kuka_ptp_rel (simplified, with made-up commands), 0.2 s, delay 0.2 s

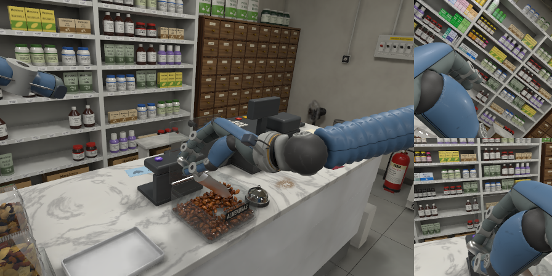R joints 92 61 72 117 3 54 -45, 805 -289 207, 61 39 -69, 77 -48 41, 14, tips 26 54 198, 41 95 200, 11 93 199, -19 69 90. L joints 135 51 44 128 -4 40 12, 714 101 480, 45 -86 -25, -89 -41 -20, 154, tips 26 17 196, 37 -167 198, 7 -168 200, -22 -169 194. Torso joints 253. Camera 282 133 523, 69 -63 -34, -66 -75 7

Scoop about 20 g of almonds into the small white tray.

R: PTP_REL {A1 1.69, A2 -3.10, A3 -1.47, A4 -0.41, A5 2.42, A6 2.92, A7 -4.64}
R: GRIP(0.0)
L: PTP_REL {A1 -0.14, A2 0.02, A3 0.01, A4 0.05, A5 -0.16, A6 0.10, A7 0.04}
SET_torso({t1 1.2})
